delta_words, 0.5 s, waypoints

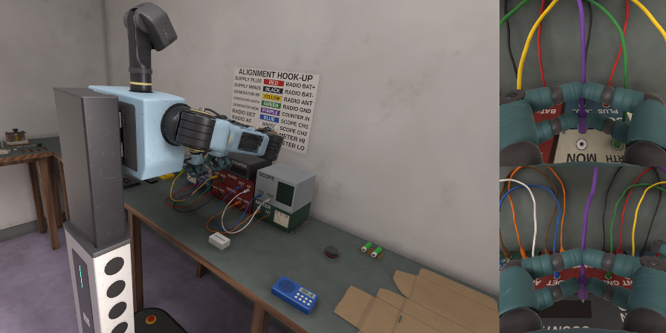R -102 426 1121, 4 100 4, -78 0 63, 0, tips 19 -5 107, 19 6 107, -19 10 108, -19 -11 108. L -220 519 1255, 3 100 4, -77 0 64, 0, tips 19 5 107, 19 -6 107, -19 -11 107, -19 10 107. Base. Camera 1403, 3 32 95, 100 -10 0

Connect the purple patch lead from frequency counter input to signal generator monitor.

R right 0t500509492i500486488m500485487r500515488 L right 10 up 2 away 10t500491492i500514488m500515488r500485488 B500500500
